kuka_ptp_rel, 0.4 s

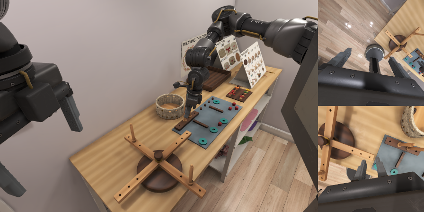R joints 98 51 -123 124 -59 -20 -28, 450 -332 1015, 20 2 -98, 10 -100 0, 27. L joints 134 14 -131 74 -78 48 139, 588 236 1352, 0 0 -100, 0 -100 0, 110. Torso joints 891. Camera 367 357 1552, 25 -78 -58, -96 -28 -5

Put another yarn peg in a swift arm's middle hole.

R: PTP_REL {A1 -2.30, A2 8.94, A3 -0.96, A4 -11.58, A5 5.04, A6 3.97, A7 -15.66}
L: PTP_REL {A1 -0.21, A2 0.27, A3 0.18, A4 0.34, A5 0.22, A6 -0.38, A7 0.31}
SET_torso({t1 2.3})
